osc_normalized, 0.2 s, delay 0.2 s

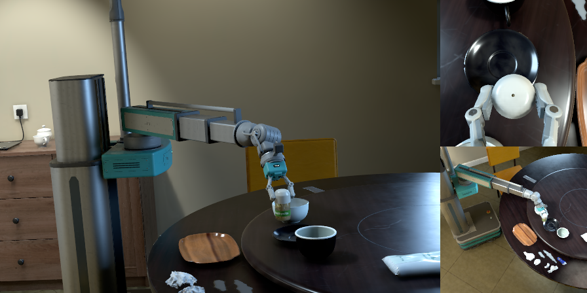R 562 -700 906, 19 -65 -74, -96 -28 0, 42. Camera 528 -2412 1349, -7 98 -17, 100 6 -6

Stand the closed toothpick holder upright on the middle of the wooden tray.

[-0.274, -0.032, 0.001, 0.002, -0.007, -0.055, -0.03]
